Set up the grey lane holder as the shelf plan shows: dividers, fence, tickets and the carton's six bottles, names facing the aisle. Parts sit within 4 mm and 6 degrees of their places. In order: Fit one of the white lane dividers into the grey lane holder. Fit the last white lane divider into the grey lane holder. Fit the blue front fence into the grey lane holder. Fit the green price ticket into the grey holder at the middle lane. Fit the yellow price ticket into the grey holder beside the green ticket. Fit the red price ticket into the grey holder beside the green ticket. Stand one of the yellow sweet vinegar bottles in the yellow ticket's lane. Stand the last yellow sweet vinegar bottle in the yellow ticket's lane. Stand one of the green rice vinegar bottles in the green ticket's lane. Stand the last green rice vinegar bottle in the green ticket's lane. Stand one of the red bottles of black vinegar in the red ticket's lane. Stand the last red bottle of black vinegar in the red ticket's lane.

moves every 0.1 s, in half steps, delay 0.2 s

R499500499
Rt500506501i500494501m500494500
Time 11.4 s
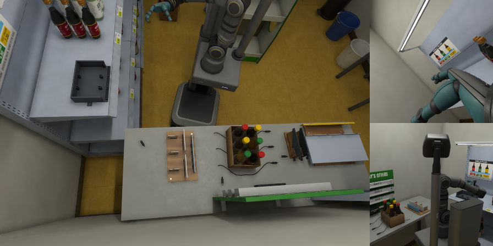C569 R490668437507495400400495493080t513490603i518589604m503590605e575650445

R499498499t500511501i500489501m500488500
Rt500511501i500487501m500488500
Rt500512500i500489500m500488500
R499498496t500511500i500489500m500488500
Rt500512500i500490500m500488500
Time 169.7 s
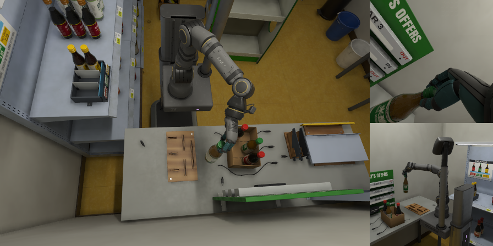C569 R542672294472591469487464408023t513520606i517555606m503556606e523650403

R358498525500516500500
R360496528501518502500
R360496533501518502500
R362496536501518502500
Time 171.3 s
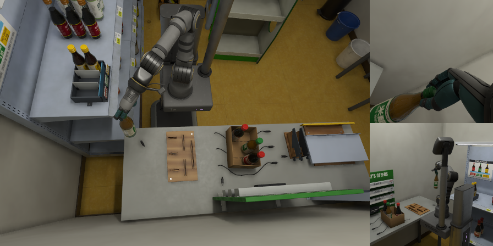C569 R453672325463591481454464419023t513520606i517555606m503556606e520654423

R388496586501516502500
R390496589500516500500
R394496592501518502500
R398498597501518502500
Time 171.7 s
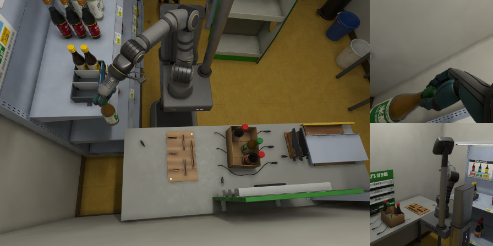C569 R434672340461591485447464423023t513520606i517555606m503556606e517655424

R402498599501518502500e475506508
R405496602500518500500e471508510
R407496606500518500500
R412498607501518502500
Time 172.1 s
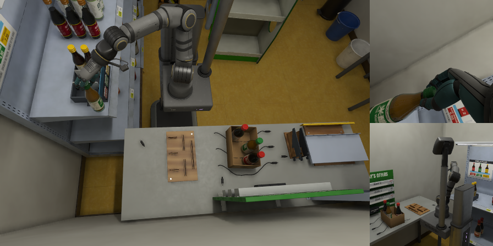C569 R418672356459591489439464429023t513520606i517555606m503556606e514655425

R417498608503518501500
R425502606503516501500
R431504600501516502500
R441506589501514502500
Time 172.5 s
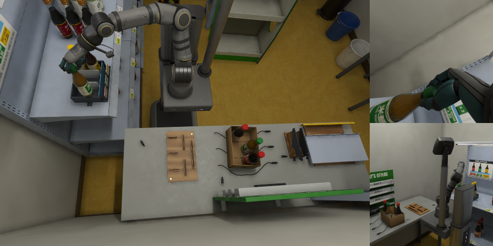C569 R403673374458591493433464435023t513520606i517555606m503556606e508657427

R452508575500512500500
R465508555500508500500
R477508540500506500500
R487504524501504502500
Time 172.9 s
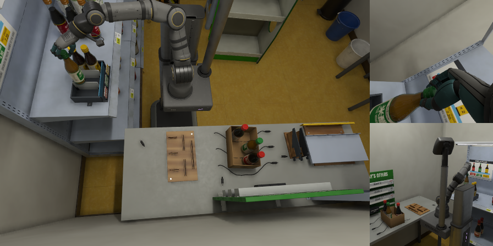C569 R395674387458591496429464440023t513520606i517555606m503556606e504659429

R493500512
hold
hold
hold
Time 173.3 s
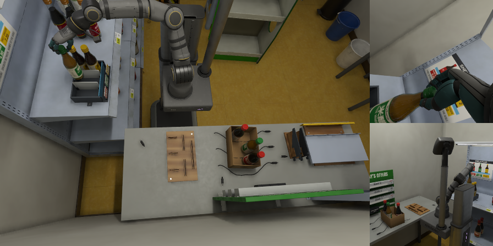C569 R392675392458591497428464441023t513520606i517555606m503556606e503660430

hold
hold
hold
R505498497
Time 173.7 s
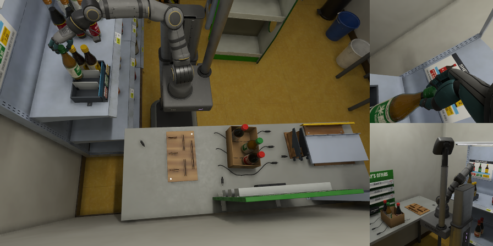C569 R392675392457590497428464441023t513520606i517555606m503556606e503660430

hold
hold
hold
hold
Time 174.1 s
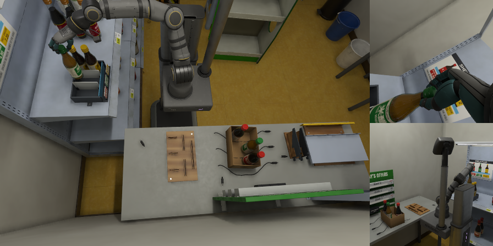C569 R393675392457590497427464441023t513520606i517555606m503556606e504660430

hold
hold
hold
R501496497502502499500
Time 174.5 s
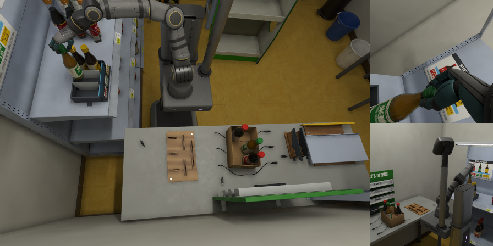C569 R393675392457590497428464441023t513520606i517555606m503556606e504660430

R501498497
R501502497504502498500
R502508499
R500518500503502496500
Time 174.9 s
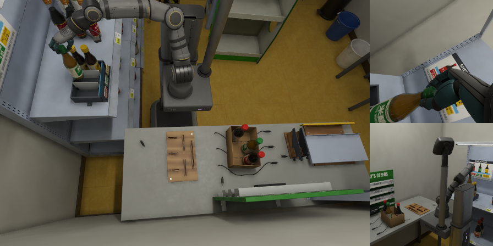C569 R393675392458591498427465442023t513520606i517555606m503556606e504659430

R500528500
R500540500503502496500
R502548499502502499500
R502552499502502499500
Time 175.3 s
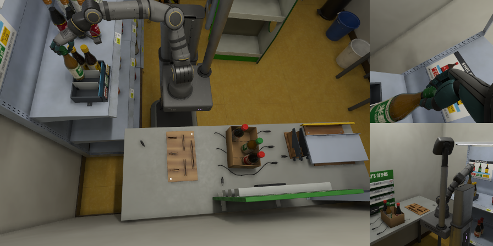C569 R392680392460591500426467442023t513520606i517555606m503556606e504659430

R501550497
R502546499
R502540499
R502532499
